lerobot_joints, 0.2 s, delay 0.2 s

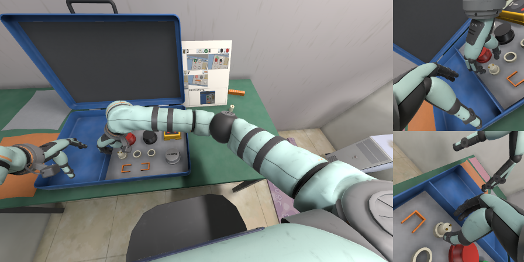R joints 76 1 -62 74 82 -71 14, 405 228 854, 0 0 -100, 7 100 0, 36, tips 13 15 105, 18 64 105, 3 63 105. L joints 5 92 -2 144 81 -80 85, 360 309 918, -10 0 -99, -99 1 10, 81, tips 13 10 103, 18 -89 104, 3 -89 105. Torso joints 216. Base. Head -12 49. Camera 149 -13 1324, 52 -13 -85, -20 -98 3
{"right_j1.pos": 75.5, "right_j2.pos": 0.8, "right_j3.pos": -61.8, "right_j4.pos": 74.1, "right_j5.pos": 82.1, "right_j6.pos": -71.3, "right_j7.pos": 13.7, "right_grip.pos": 45, "right_thumb_x.pos": 12.8, "right_thumb_y.pos": 14.5, "right_thumb_z.pos": 104.8, "right_index_x.pos": 18.2, "right_index_y.pos": 63.6, "right_index_z.pos": 105.4, "right_middle_x.pos": 3.5, "right_middle_y.pos": 63.3, "right_middle_z.pos": 105.3, "left_j1.pos": 4.7, "left_j2.pos": 92.1, "left_j3.pos": -2.1, "left_j4.pos": 144.3, "left_j5.pos": 81.0, "left_j6.pos": -80.2, "left_j7.pos": 84.8, "left_grip.pos": 100, "left_thumb_x.pos": 12.7, "left_thumb_y.pos": 10.3, "left_thumb_z.pos": 103.3, "left_index_x.pos": 17.8, "left_index_y.pos": -89.0, "left_index_z.pos": 104.3, "left_middle_x.pos": 3.4, "left_middle_y.pos": -89.5, "left_middle_z.pos": 105.3, "t1.pos": 216.0, "forward.pos": 0.0, "left.pos": 0.0, "turn_left.pos": 0.0, "pan.pos": -11.6, "tilt.pos": 48.8}

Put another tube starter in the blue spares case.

{"right_j1.pos": 71.9, "right_j2.pos": 11.3, "right_j3.pos": -61.5, "right_j4.pos": 87.9, "right_j5.pos": 82.2, "right_j6.pos": -73.7, "right_j7.pos": 18.9, "right_grip.pos": 50, "right_thumb_x.pos": 12.8, "right_thumb_y.pos": 12.5, "right_thumb_z.pos": 104.8, "right_index_x.pos": 18.2, "right_index_y.pos": 65.6, "right_index_z.pos": 105.4, "right_middle_x.pos": 3.4, "right_middle_y.pos": 65.4, "right_middle_z.pos": 105.3, "left_j1.pos": 4.9, "left_j2.pos": 92.1, "left_j3.pos": -2.3, "left_j4.pos": 144.4, "left_j5.pos": 81.1, "left_j6.pos": -80.3, "left_j7.pos": 84.9, "left_grip.pos": 100, "left_thumb_x.pos": 12.7, "left_thumb_y.pos": 10.3, "left_thumb_z.pos": 103.3, "left_index_x.pos": 17.8, "left_index_y.pos": -89.0, "left_index_z.pos": 104.3, "left_middle_x.pos": 3.4, "left_middle_y.pos": -89.5, "left_middle_z.pos": 105.3, "t1.pos": 216.0, "forward.pos": 0.1, "left.pos": 0.0, "turn_left.pos": 0.0, "pan.pos": -11.6, "tilt.pos": 48.7}
